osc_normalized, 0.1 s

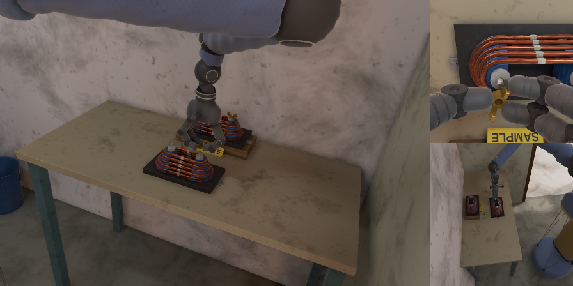R 519 -643 113, 3 1 -100, 38 93 2, 10, tips 0 -20 158, 15 16 159, -15 11 160. Base. Camera -435 -689 702, 86 0 -51, 5 -99 9

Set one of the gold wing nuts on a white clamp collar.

[-0.013, 0.003, -0.019, 0.000, 0.000, 0.000, 1.00, 0.000, 0.000, 0.000, 0.000, 0.000, 0.000, 0.000, 0.000, 0.000, 0.000, 0.000, 0.000]
